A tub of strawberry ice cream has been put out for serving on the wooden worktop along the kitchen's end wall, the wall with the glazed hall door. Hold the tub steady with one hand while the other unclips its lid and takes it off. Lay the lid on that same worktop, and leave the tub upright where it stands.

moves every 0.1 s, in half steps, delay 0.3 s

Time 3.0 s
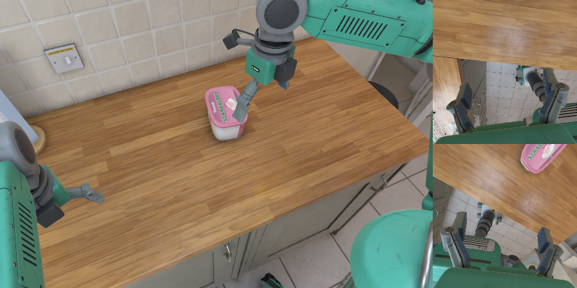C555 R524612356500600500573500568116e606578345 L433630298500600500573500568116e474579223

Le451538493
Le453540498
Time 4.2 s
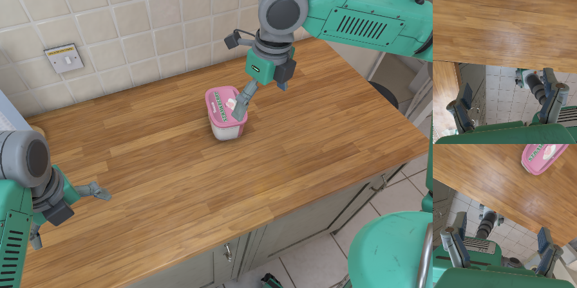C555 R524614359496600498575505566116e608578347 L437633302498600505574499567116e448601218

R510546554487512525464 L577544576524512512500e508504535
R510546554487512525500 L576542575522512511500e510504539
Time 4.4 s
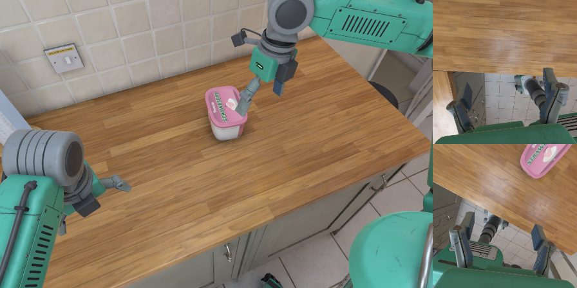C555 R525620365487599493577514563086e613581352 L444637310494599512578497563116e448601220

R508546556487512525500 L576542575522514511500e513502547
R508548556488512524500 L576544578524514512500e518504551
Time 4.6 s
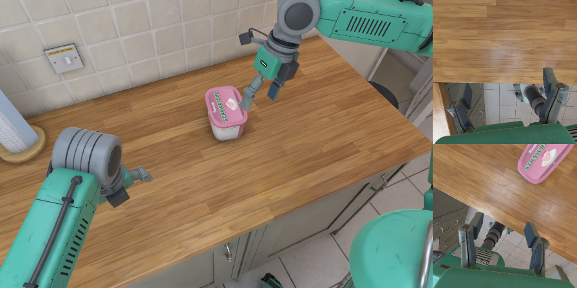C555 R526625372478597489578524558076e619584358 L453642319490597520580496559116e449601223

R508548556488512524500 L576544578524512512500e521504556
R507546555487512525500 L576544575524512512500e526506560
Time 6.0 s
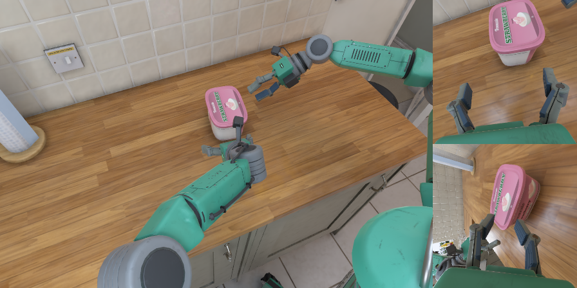C555 R531664417420556478553583516040e648626385 L510678378480563575596499527116e477609270

hold
hold
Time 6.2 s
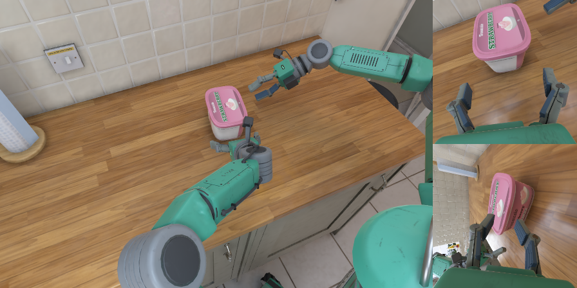C555 R532668420416551479549586512040e649631386 L515681384481559578597500524116e481613275

L498496496
hold
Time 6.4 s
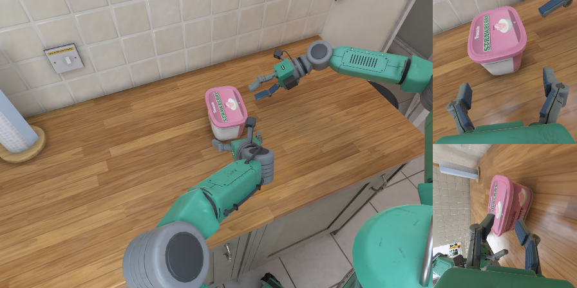C555 R532668421416550479548587512040e649632387 L516681385481557580597500523116e482615276

hold
R501494496 L498494496
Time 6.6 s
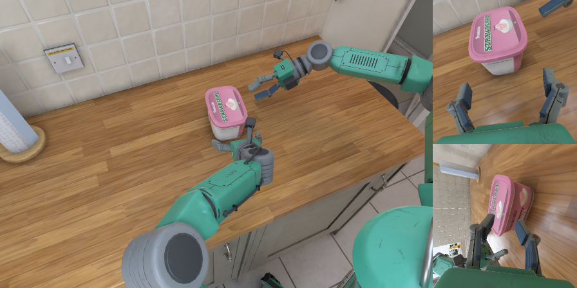C555 R532668421416550480548587512040e649632387 L516681384481557580597500523116e482615276

R501494493
L499494494
L501496496
hold
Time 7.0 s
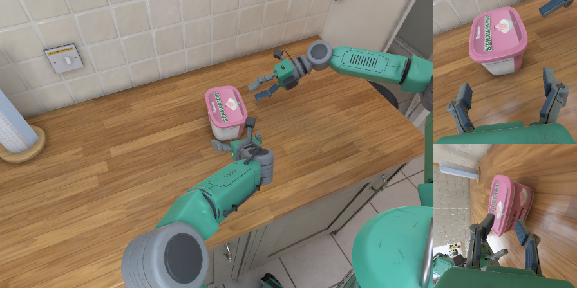C555 R532668421416550480548587512040e650632387 L515681384481557580597500523116e482615276

hold
R495498496 L496502507
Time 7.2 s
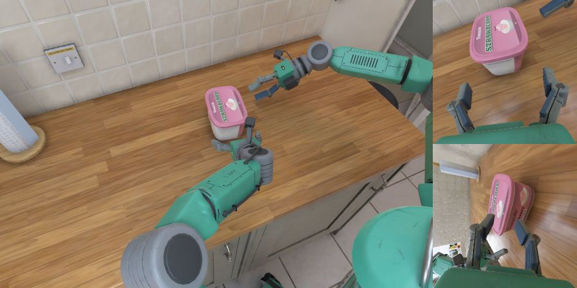C555 R532668420416550480548587512040e650632386 L515681384481557580597500523116e482615276

R489502494 L492510519
R482506493 L489518532500498500500
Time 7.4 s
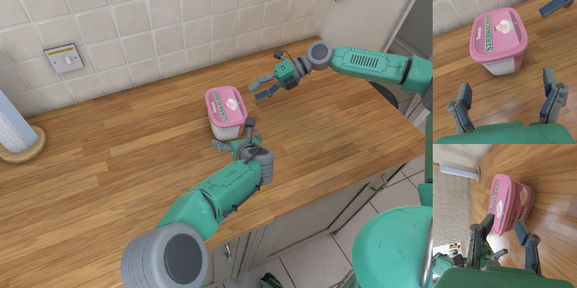C555 R532668420416550480548587512040e650632386 L516681384481557580597500523116e482615276

R476508491 L487522541
R478508489 L488518547
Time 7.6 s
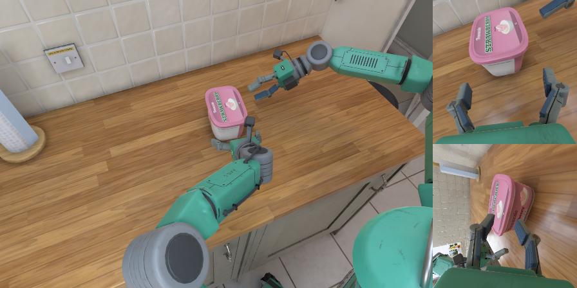C555 R531668420416550480548587512040e649632387 L515682387481557580597500523116e483616277

R478508489 L486514548
R481506492 L487506541
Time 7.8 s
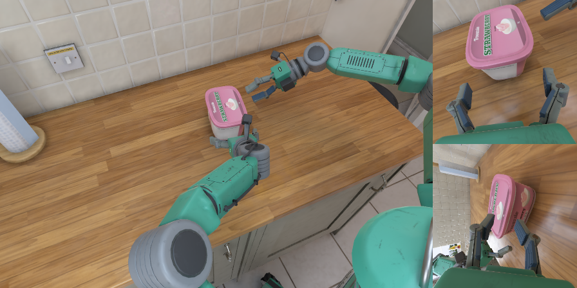C555 R529669420416550480548587512040e648632387 L514684390480558579597500524116e484618279

R485504493 L492502529
R492500494 L496498515
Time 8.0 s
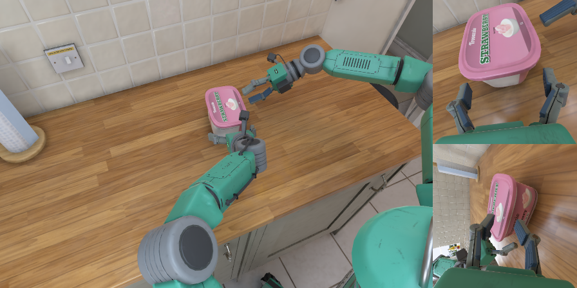C555 R527671419416550480548587512040e646632388 L512687396480558579597500524116e486622281

hold
hold
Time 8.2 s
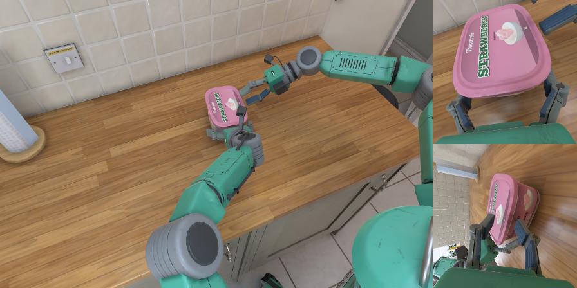C555 R524672419416550480548587512040e644632388 L511687401480558579597500524116e488626284

R501496496
hold
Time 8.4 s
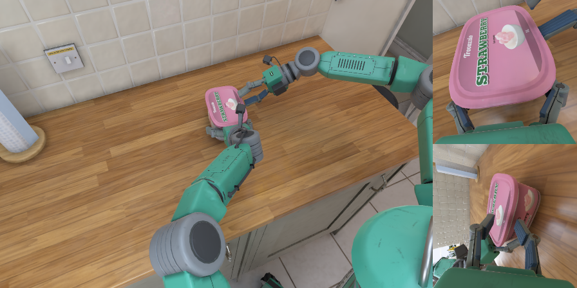C555 R524672418416550480548587512041e643632388 L511688402480558579597500524116e489627285

hold
hold
hold
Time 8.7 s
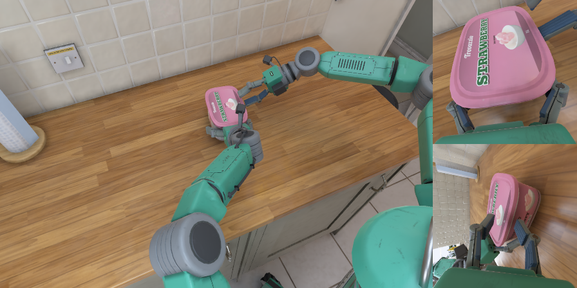C555 R524672418416550480548587512040e643632388 L511688402480557579597500524116e489627285

L501496496
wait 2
L499498494500500500460
L499498494500500500460
L500496497500500500460
L500496497
L501496496500500500460
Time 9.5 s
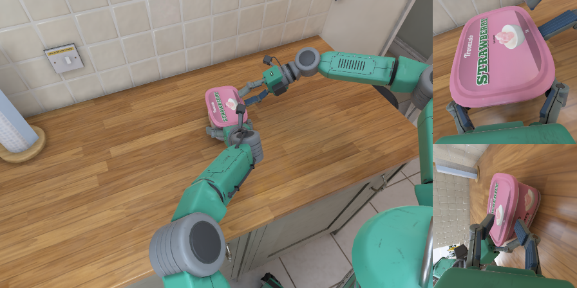C555 R524672418416550480548587512040e643632388 L511688402480557579597500524116e489627285

L499498494500500500490
R497496495 L499496494500500500490
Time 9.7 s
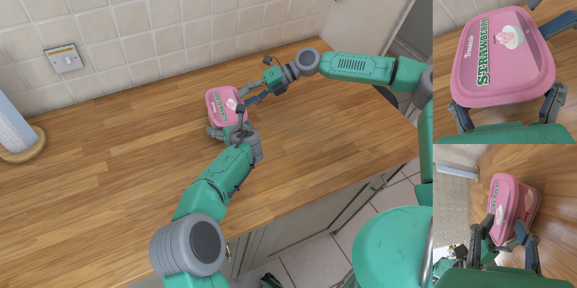C555 R524672418416550480548587512040e643632388 L511688402480558579597500524106e489627285

R491498492 L499496494500500500490
R485498490501500498500
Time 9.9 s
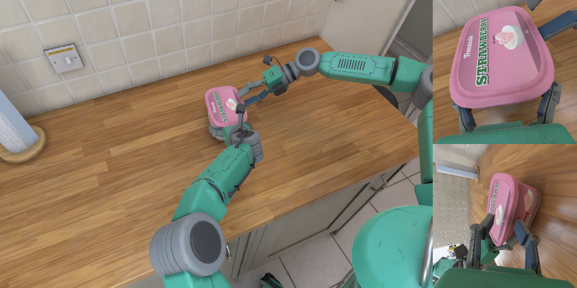C555 R524672418416550480548587512040e643632388 L511688402480558579597500524101e489627285

R486496491
R489494494
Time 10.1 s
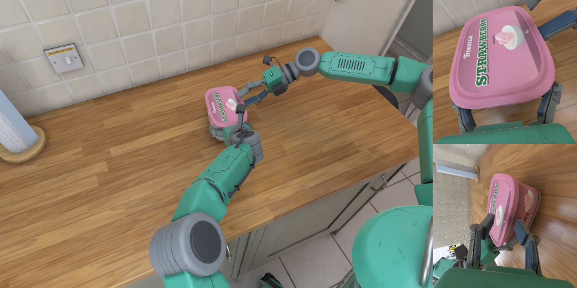C555 R523672418416550480548587512040e643632388 L511688402480558579597500524101e489627285

R495490496
R498486496
